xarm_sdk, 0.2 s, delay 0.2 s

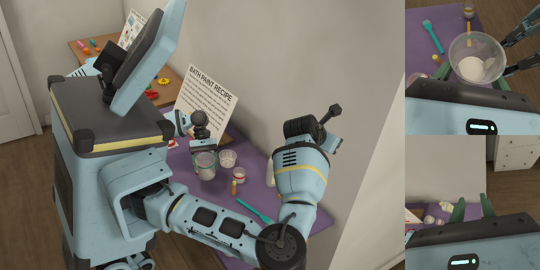R 558 -309 486, 80 16 -58, 21 -98 1, 35. L 383 101 127, -24 -69 -68, -91 41 -10, 76. Base. Camera -165 -832 1127, 39 69 -61, 87 -49 0
right.set_servo_cartesian([558.3, -308.6, 485.9, 179.4, -54.9, 12.3])
right.set_gripper_position(267)
left.set_servo_cartesian([382.9, 100.7, 126.9, -171.8, -46.9, -120.5])
left.set_gripper_position(587)
base.move(0.0, 0.0, 0.0)

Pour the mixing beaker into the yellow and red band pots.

right.set_servo_cartesian([558.3, -308.7, 485.9, 179.4, -54.8, 12.3])
left.set_servo_cartesian([357.9, 99.5, 60.0, -180.2, -52.2, -119.7])
left.set_gripper_position(568)
base.move(-0.1, 0.2, 0.0)
